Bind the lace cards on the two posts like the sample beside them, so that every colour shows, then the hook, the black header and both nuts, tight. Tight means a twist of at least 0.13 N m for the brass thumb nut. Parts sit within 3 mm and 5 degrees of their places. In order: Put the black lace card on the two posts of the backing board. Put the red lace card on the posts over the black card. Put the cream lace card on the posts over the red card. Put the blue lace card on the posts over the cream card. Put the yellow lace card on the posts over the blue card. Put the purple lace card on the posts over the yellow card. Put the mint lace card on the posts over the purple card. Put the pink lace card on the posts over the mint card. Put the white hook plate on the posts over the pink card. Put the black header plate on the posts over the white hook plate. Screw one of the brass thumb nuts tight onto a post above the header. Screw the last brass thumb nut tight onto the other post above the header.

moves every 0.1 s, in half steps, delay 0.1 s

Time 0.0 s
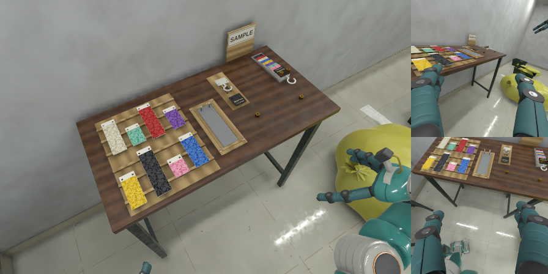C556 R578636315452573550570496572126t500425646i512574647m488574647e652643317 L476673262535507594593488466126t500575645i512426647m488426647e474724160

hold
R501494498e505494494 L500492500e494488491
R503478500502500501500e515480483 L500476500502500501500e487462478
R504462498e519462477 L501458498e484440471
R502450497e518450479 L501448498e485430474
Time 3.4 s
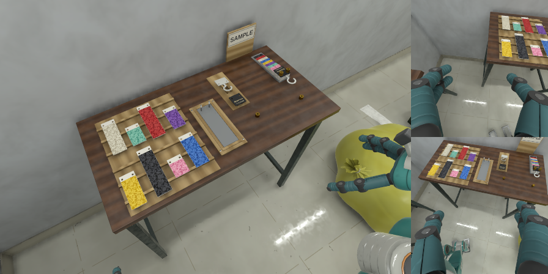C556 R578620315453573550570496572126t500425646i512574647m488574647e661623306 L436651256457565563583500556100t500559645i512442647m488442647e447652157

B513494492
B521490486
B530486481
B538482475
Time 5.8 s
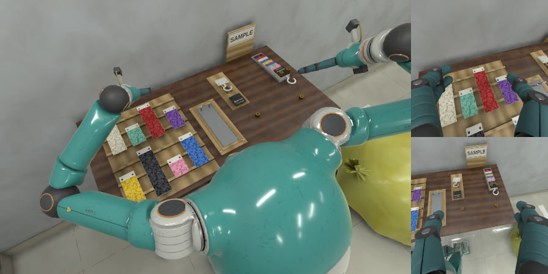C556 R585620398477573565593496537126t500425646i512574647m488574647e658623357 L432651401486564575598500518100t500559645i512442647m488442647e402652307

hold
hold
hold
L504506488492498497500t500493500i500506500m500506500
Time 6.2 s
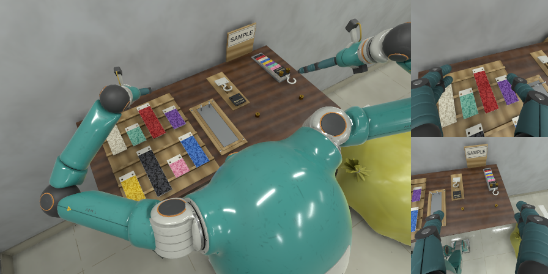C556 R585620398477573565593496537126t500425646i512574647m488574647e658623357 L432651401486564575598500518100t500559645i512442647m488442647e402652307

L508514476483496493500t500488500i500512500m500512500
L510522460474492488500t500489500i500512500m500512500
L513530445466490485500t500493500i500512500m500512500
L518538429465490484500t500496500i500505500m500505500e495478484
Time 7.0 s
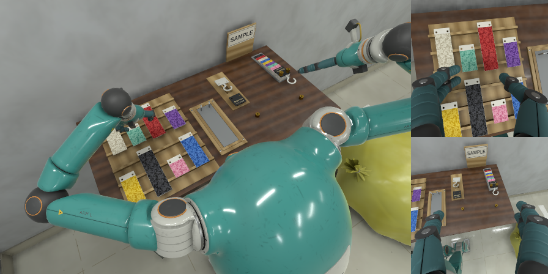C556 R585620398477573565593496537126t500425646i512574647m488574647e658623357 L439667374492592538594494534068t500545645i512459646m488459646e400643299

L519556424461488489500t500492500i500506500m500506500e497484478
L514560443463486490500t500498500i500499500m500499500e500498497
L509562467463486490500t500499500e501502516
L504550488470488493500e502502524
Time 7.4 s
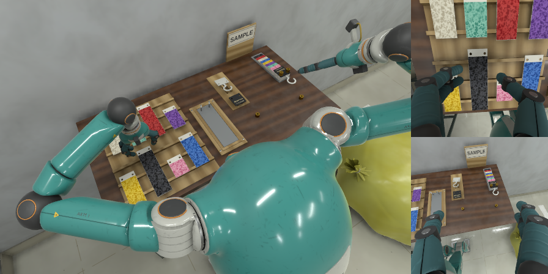C556 R585620398477573565593496537126t500425646i512574647m488574647e658623357 L442680361497599510589498545062t500540645i512462646m488462646e399641298

L501536498478492496500e502502524
L500518500e502500514
hold
L500500500500500500500
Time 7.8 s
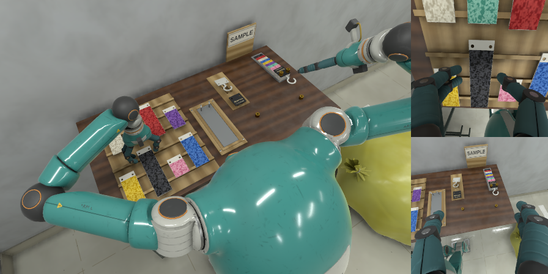C556 R585620398477573565593496537126t500425646i512574647m488574647e658623357 L442685360498600499588502548063t500541645i512460646m488460646e400641301

hold
L499504502
L502518501500498500500
L504534498
L504546498500498500500
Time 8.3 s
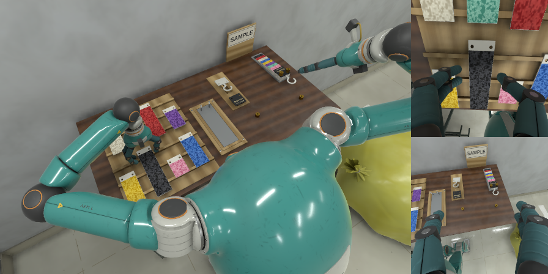C556 R585620398477573565593496537126t500425646i512574647m488574647e658623357 L442689360498600499587502549063t500541645i512460646m488460646e400643301

L504548498500498500500
L502538497500498500500
L501522498
L500510500
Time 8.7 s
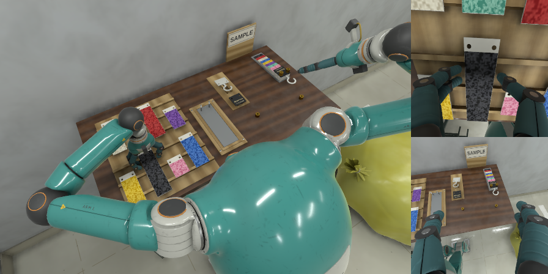C556 R585620398477573565593496537126t500425646i512574647m488574647e658623357 L443697360498600499587502550063t500541645i512460646m488460646e400647300

hold
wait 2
Lt500495500i500505500m500505500
hold
Lt500495500i500505500m500505500
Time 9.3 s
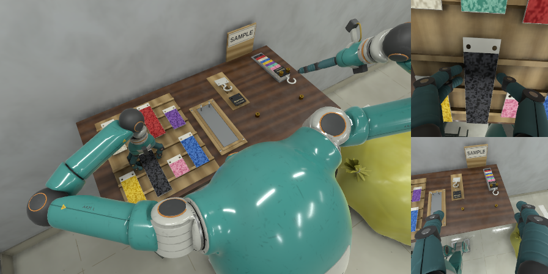C556 R585620398477573565593496537126t500425646i512574647m488574647e658623357 L443697360498600499587502550057t500537645i512463646m488463646e400647300

Lt500495500i500505500m500505500
Lt500499500i500505500m500505500
Lt500498500i500501500m500501500
Lt500494499i500503500m500503500
Lt500490498i500505499m500505499
L500494500
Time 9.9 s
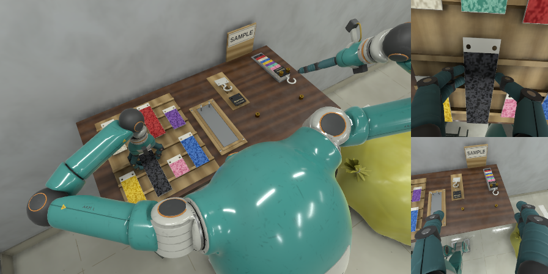C556 R585620398477573565593496537126t500425646i512574647m488574647e658623357 L443697360498600499587502550052t500535645i512466647m488466647e400647300

L500482500t500491498i500507499m500507499
L500464500
L499444502
L509432512e501464518
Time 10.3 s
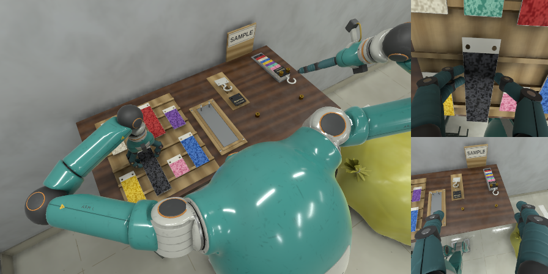C556 R585620398477573565593496537126t500425646i512574647m488574647e658623357 L443690360498600499587502550052t500535645i512466646m488466646e400644301

L527426527e508448543
L547442544e516446566
L565472563e528466593
L574494575500502500500e537488604
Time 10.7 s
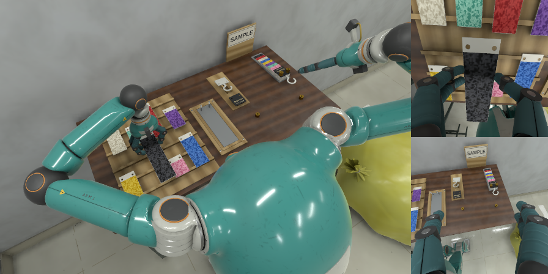C556 R586620398477573565593496537126t500425646i512574647m488574647e658623357 L452678369498600499587502550052t500535645i512466646m488466646e404634315

L575500577
L576500576e552488595
L576500576e558476587
L576500576e562482581
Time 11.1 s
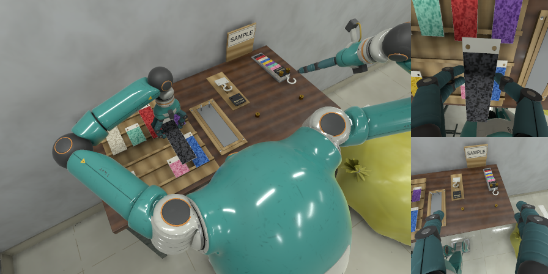C556 R585620398477573565593496537126t500425646i512574647m488574647e658623357 L469678385498600499587502549052t500535645i512466646m488466646e416631336

L576500576
L569504568
L554510555
L534514535501502498500
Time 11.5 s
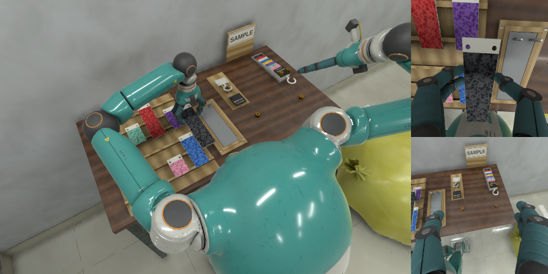C556 R586620398477573565593496537126t500425646i512574647m488574647e658623357 L484679399498600499587502549052t500535645i512466646m488466646e430631351

L515518516
L505516504
L500508500
L498502499
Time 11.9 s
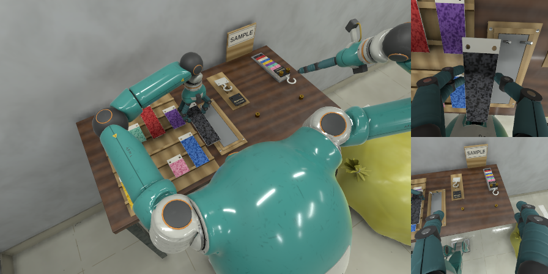C556 R585620398477573565593496537126t500425646i512574647m488574647e658623357 L486682402499600499587501548052t500535645i512466646m488466646e432632352

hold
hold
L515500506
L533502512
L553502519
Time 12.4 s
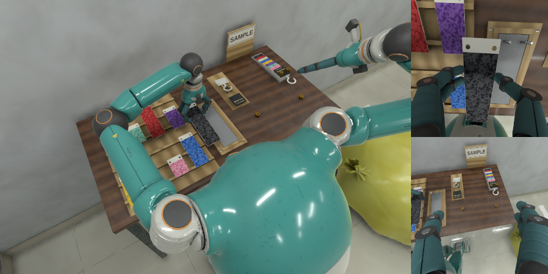C556 R585620398477573565593496537126t500425646i512574647m488574647e658623357 L488682402499600499587501548052t500535645i512466646m488466646e434633354

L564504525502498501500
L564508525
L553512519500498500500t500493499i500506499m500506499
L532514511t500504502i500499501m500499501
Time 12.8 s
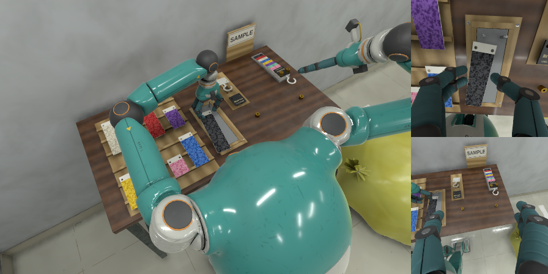C556 R586620398477573565593496537126t500425646i512574647m488574647e658623357 L501684407499600499587501549038t500527644i512472646m488472646e446633361

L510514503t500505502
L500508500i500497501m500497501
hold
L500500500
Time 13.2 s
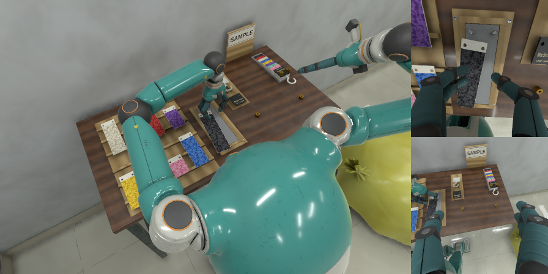C556 R585620398477573565593496537126t500425646i512574647m488574647e658623357 L504686408499600499587501550043t500531645i512471647m488471647e447634361

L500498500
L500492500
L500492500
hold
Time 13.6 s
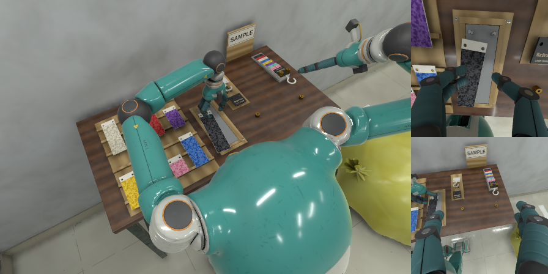C556 R585620398477573565593496537126t500425646i512574647m488574647e658623357 L504685408499600500587501550043t500531645i512470647m488471647e447633361

hold
Lt500501500i500499500m500499500
Lt500508502i500491502m500491502
Lt500522504i500476503m500476503
Lt500536502i500468502m500468502
Lt500534498i500469499m500469499
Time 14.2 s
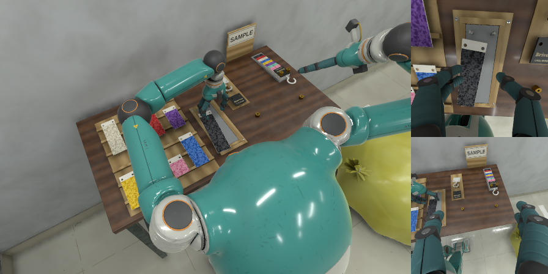C556 R585620398477573565593496537126t500425646i512574647m488574647e658623357 L504685408499600499587501550085t500552650i512449650m488449650e447633361

Lt500522496
Lt500510497i500487497m500487497
Lt500503499m500493498
Lt500501500
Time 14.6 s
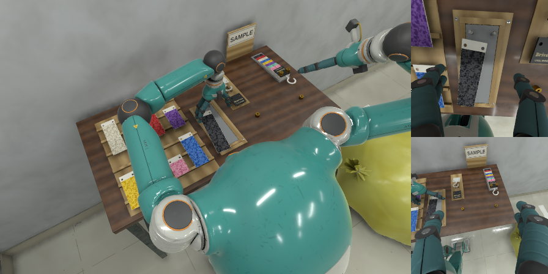C556 R585620398477573565593496537126t500425646i512574647m488574647e658623357 L504685408499600499587501550126t500573646i512428647m488428647e447633361

Lt500494500i500504499m500504499
L498502499t500489500i500511500m500511500
L498504499500502500500t500490499i500511500m500511500
L497506498t500492499i500511500m500511500
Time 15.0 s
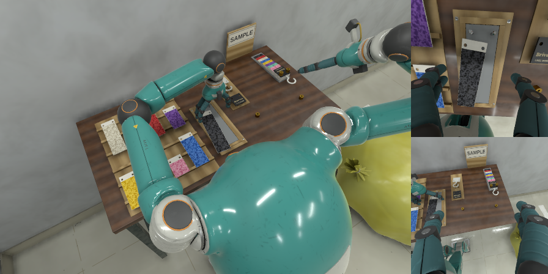C556 R585620398477573565593496537126t500425646i512574647m488574647e658623357 L504685407499600499587501549110t500564646i512437647m488437647e447633361

L495508496501502498500t500494499i500511499m500511499
L494510495501504498500t500494500i500511500m500511500
L494512495t500494500i500511500m500511500
L494512495500502500500t500493500i500512496m500512496
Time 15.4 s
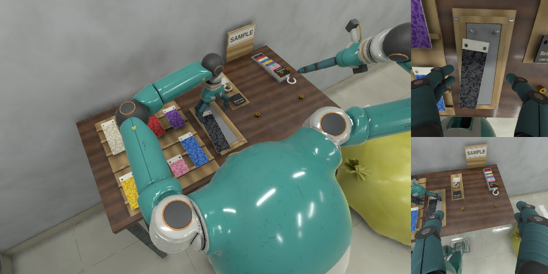C556 R585620398477573565593496537126t500425646i512574647m488574647e658623357 L503687407500600500588500547090t500556646i512450647m488450647e445635360

L495512496501504498500t500493500i500512493m500512493
L496512495t500492500i500510490m500510490
L495510494498502499500t500491497i500505493m500505493
L494510495498502499500t500491494i500504494m500504494
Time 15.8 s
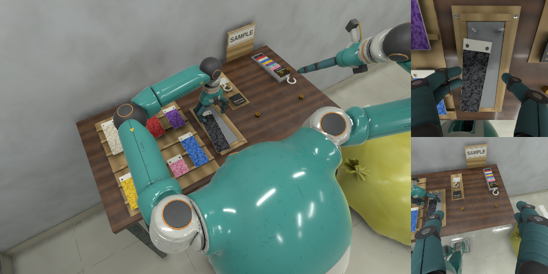C556 R585620398477573565593496537126t500425646i512574647m488574647e658623357 L502690405501600500589499545066t500547645i512464637m488464637e443636359

L494512495501504498500t500491491
L495512496i500501498m500501498
L495512496500504500500t500496494
L495512496t500498498i500500499m500500499
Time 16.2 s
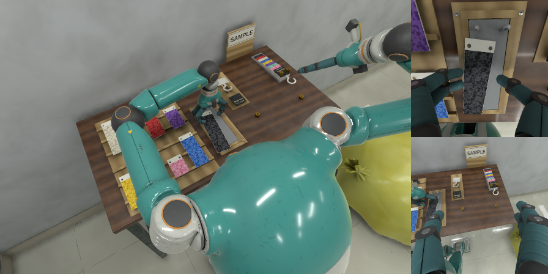C556 R585620398477573565593496537126t500425646i512574647m488574647e658623357 L501692405501600500590499543054t500537636i512466634m488466634e441638358

L497512498501502498500t500499502i500502499m500502499
L498512499501502498500t500501501i500499500m500499500
L498514499501504498500t500500499i500500501m500500501
L500514497t500499497i500499501m500499501
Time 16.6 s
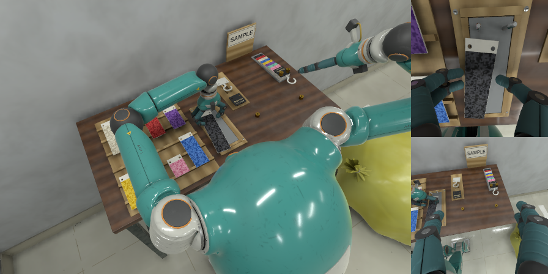C556 R585620398477573565593496537126t500425646i512574647m488574647e658623357 L500695404502600501591498541054t500537636i512466634m488466634e440640358

L498512499501504498500t500499497
L500510500
L500508500500502500500
L500506500500502500500
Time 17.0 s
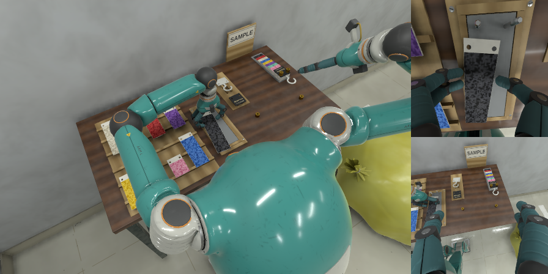C556 R585620398477573565593496537126t500425646i512574647m488574647e658623357 L500697404503600501592497539053t500535633i512466634m488466634e439641357

hold
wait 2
L500502500
L501504498
L501506498
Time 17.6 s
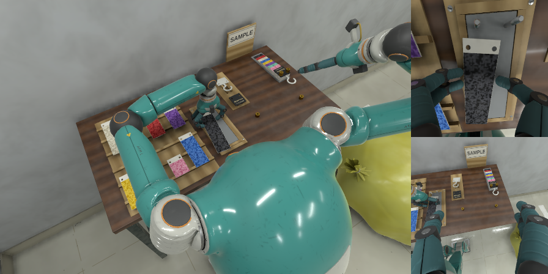C556 R585620398477573565593496537126t500425646i512574647m488574647e658623357 L500698404503600501592497538053t500535633i512466634m488466634e439642357

L501506498
L500506500
L500506500
L500506500
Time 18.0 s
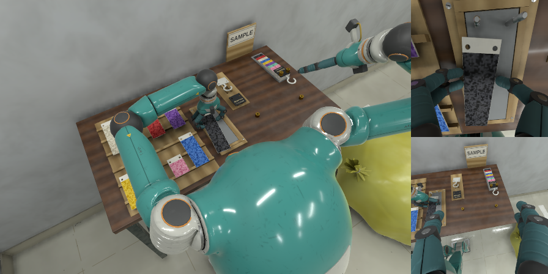C556 R585620398477573565593496537126t500425646i512574647m488574647e658623357 L500699404503600501592497538053t500535633i512466634m488466634e439642357

L500500500
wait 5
L500502500
L500504500
Lt500501501
hold
